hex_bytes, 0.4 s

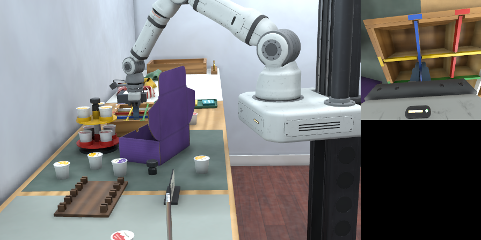R -193 463 1835, 0 100 0, 1 0 100, 4. Base. Camera 509, -1 25 97, 100 3 0

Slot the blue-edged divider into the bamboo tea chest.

800800800800800800C76800800800
